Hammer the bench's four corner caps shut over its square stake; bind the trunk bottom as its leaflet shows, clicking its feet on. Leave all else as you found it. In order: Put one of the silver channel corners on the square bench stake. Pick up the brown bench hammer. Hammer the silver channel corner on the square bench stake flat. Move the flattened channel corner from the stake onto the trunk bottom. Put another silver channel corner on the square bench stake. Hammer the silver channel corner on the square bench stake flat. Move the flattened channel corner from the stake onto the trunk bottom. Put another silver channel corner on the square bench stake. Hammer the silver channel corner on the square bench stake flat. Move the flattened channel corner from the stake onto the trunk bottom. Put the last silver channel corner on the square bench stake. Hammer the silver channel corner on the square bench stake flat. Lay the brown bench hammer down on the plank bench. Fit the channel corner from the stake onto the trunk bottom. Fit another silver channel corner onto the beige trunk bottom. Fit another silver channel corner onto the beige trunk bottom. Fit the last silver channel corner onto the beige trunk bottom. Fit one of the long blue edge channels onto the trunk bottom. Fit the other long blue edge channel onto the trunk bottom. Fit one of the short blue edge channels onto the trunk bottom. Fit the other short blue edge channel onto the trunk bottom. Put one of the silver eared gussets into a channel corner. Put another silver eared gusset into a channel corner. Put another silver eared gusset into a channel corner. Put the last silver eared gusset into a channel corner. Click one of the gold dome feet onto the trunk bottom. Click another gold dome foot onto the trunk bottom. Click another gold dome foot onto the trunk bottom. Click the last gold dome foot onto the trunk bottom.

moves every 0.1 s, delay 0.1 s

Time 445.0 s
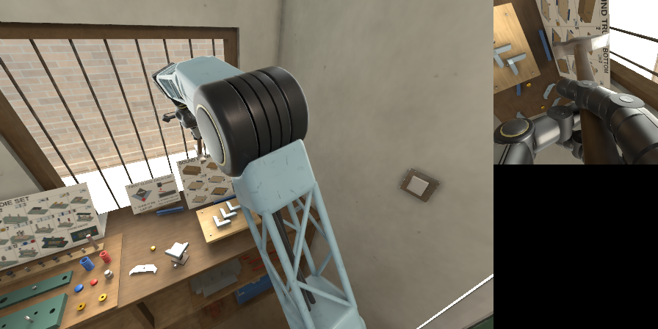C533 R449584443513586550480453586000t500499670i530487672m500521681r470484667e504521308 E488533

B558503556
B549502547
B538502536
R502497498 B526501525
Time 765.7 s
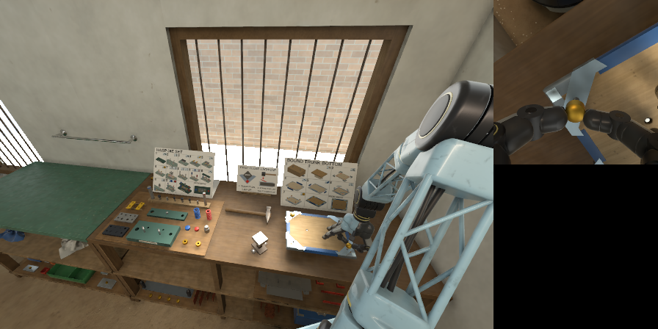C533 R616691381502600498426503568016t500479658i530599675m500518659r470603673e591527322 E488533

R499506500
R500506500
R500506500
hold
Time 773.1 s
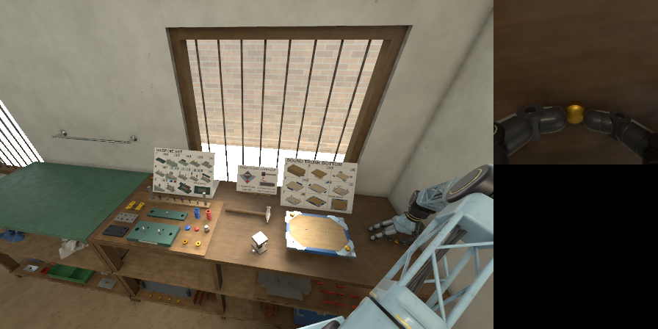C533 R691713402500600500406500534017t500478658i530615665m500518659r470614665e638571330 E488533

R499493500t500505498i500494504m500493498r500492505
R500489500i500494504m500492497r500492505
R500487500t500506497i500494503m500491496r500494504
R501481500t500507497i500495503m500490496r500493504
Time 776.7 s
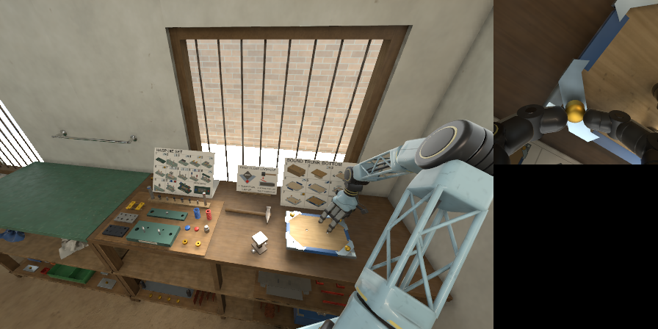C533 R621694421497600498409497458016t500479658i530595676m500518660r470596676e612548336 E488533

hold
hold
Rt500510495i500502499m500483490r500502499
R499501500t500515492m500475484
R499502500t500516491i500501500m500474483r500501500
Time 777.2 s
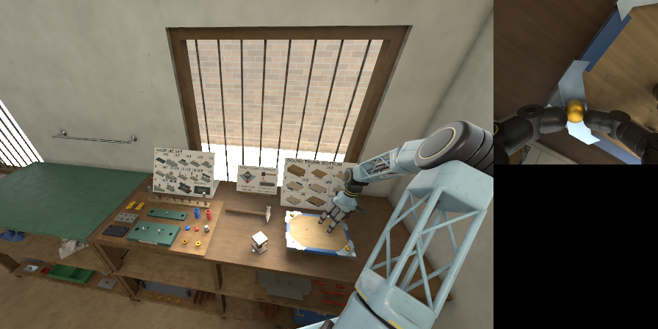C533 R621695421497600498409497458016t500479658i530596676m500518660r470596676e613549336 E488533

R499505500t500517491i500499500m500473483r500499501
R499508500i500498501r500498501
R499511500r500497501
R500512500
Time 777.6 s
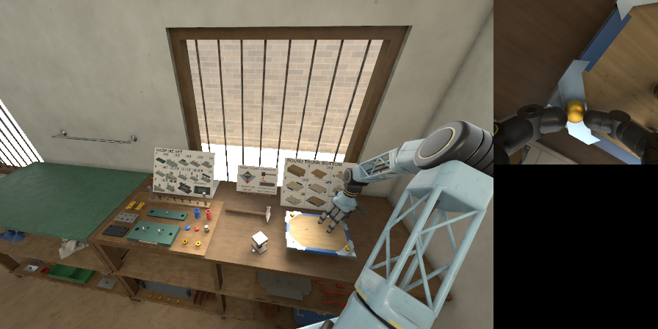C533 R621695421497600498409497458016t500479658i530597675m500518660r470597675e613549337 E488533

hold
R499509500
R499507500
R499504500
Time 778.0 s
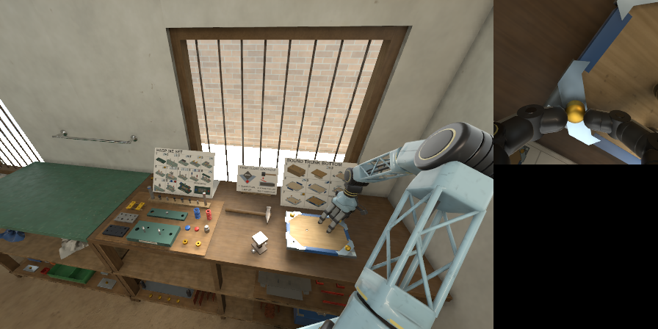C533 R621695421497600498410496458016t500479658i530597675m500518660r470597675e613550337 E488533

R499501500
R499501500
R500501500
hold
hold
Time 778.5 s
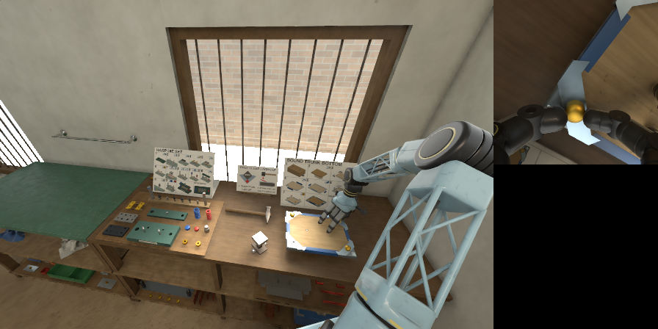C533 R621695421497600498409497458016t500479658i530596676m500518660r470597675e613549336 E488533

Rt500507496m500490495r500499501
Rt500499500i500499500m500499500r500500501
R500499500t500501500i500499500r500499500
R500496500i500501500r500500499
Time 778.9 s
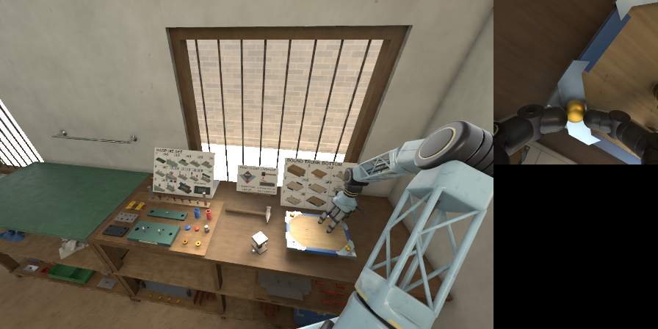C533 R621695421497600498409496458016t500479658i530596676m500518661r470597676e613549336 E488533

R500493501t500501500i500501500r500501499
R499490502r500501500
R498488504i500506497r500507497e499496496
R497486506t500501500i500517490r500515492
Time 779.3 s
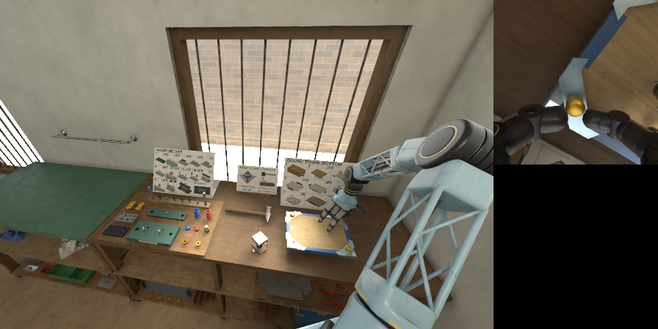C533 R621691422497600498409497458015t500479659i530598675m500517661r470599674e612547335 E488533

R498488506r500516490
R498493504t500501499i500516489r500516489
Ri500513490r500513490
Ri500510492r500510492
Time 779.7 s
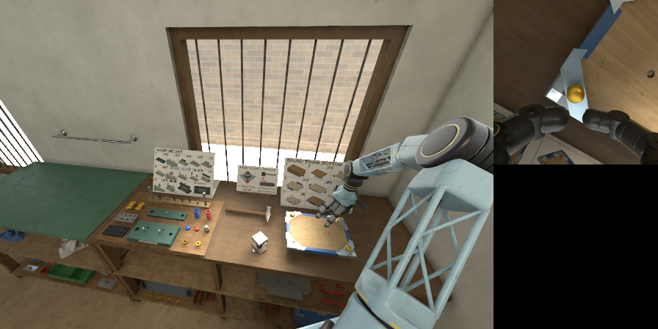C533 R620688423497600498409497458014t500480658i530618662m500517661r470618662e611546335 E488533

Ri500506495
R499494500t500496500m500503499
R499482500t500493500m500507499
R498466500t500491500i500501499m500509500r500501499
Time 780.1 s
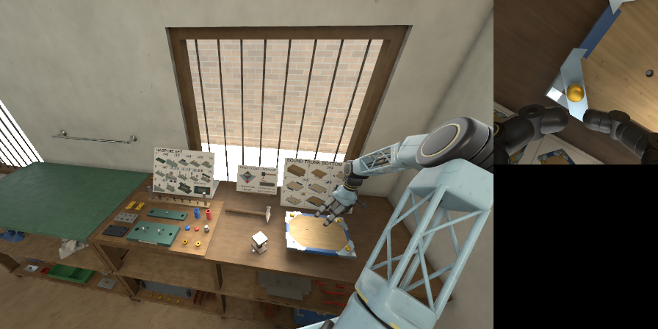C533 R620685423497600498409497458019t500478658i530624658m500520660r470624658e610545333 E488533

R497454499
R493447499
R486443498500501500500
R474447496500502500500
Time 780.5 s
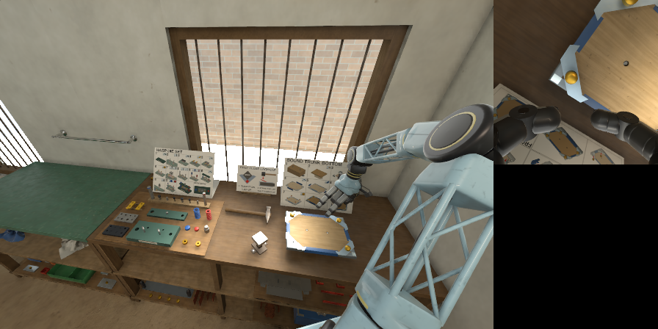C533 R617664423498600499409498458032t500472658i530624657m500526660r470624657e603535326 E488533

R462455494500502500500
R452468492500503500500
R445483491499503499500
R440493490499503499500
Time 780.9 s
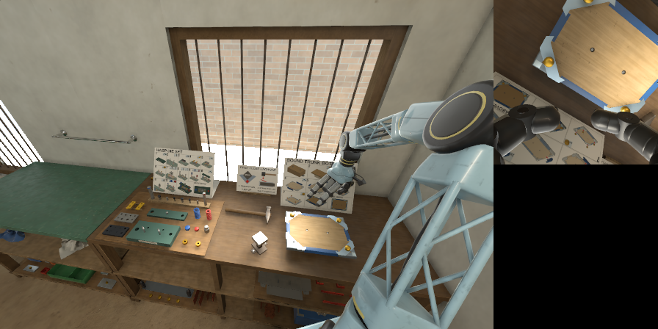C533 R598650420499600499408499462032t500471658i530624657m500527660r470624657e591525319 E488533

R438499490500503500500
R439499489500503500500e477489494
R439500489500503500500
R439500491500503500500
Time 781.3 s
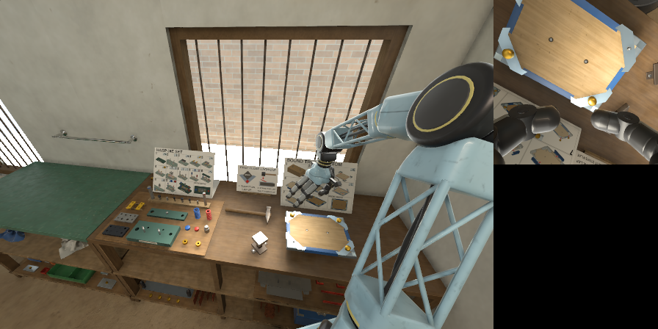C533 R573649415500600500406500466032t500471658i530624657m500527660r470624657e579520317 E488533

R438500491
R441501490500502500500
R446503491
R459507493500501501500
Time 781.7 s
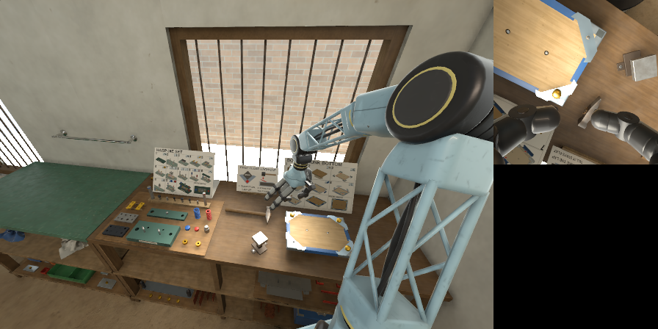C533 R549650411501600500405501469032t500471658i530624657m500527660r470624657e570517316 E488533

R476513496500501501500
R491514498
R498508500
hold
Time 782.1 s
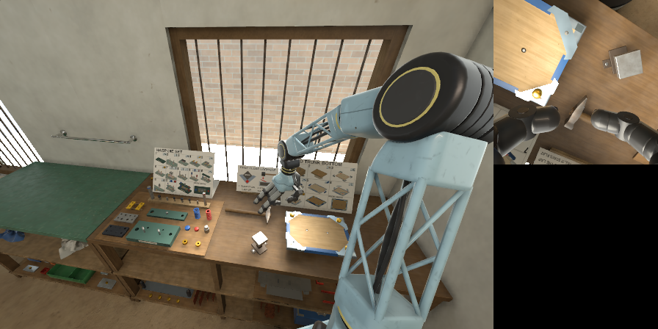C533 R542655409500600500405500470032t500471658i530624657m500527660r470624657e568518319 E488533

hold
hold
hold
hold
B500500503
